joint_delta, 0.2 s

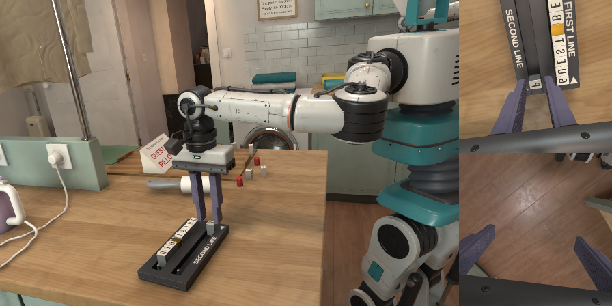R joints -18 122 24 116 -61 80 -145, 374 -343 174, 0 0 -100, 0 100 0, 128. L joints 97 133 -91 95 86 -94 -88, 82 680 58, 0 0 -100, 78 63 0, 30. Torso joints 394. Base. Camera -518 904 433, 85 -41 -34, -46 -89 -8

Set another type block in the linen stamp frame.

L494497512555510489501500 B500500500
